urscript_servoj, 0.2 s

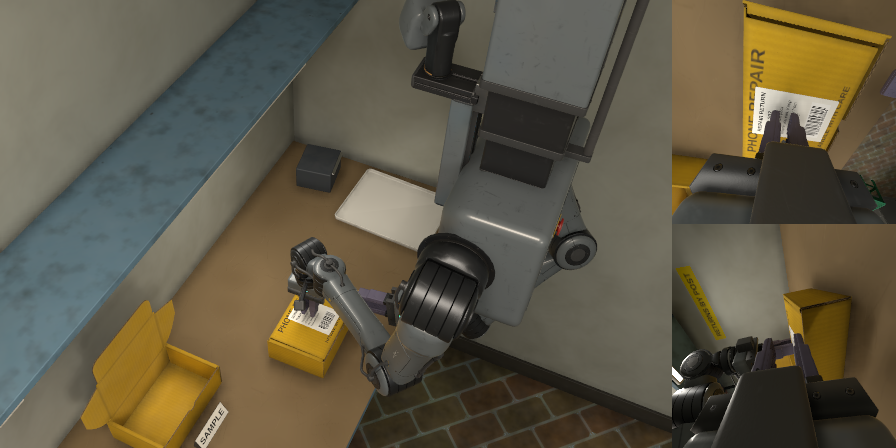R joints -34 4 -35 85 37 29 97, 291 -97 109, 99 2 -15, -15 -1 -99, 28. L joints 8 -6 -38 79 10 -89 -61, 403 -20 94, 0 0 -100, -100 -2 0, 14. Torso joints 627. Base. Camera -88 940 1603, 27 -61 -74, -91 -42 2
servoj([-0.5947, 0.0660, -0.6038, 1.4777, 0.6445, 0.5143, 1.6887]) # right
rq_move(178) # right
servoj([0.1381, -0.1090, -0.6548, 1.3735, 0.1779, -1.5498, -1.0654]) # left
rq_move(218) # left
set_torso([0.627])
set_base([0.000, 0.000, 0.0000])

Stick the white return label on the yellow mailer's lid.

servoj([-0.6288, 0.1776, -0.5766, 1.6010, 0.6304, 0.4056, 1.7332]) # right
rq_move(89) # right
servoj([0.1093, -0.0952, -0.6746, 1.3844, 0.1846, -1.5293, -1.0544]) # left
set_base([0.000, 0.000, 0.0001])
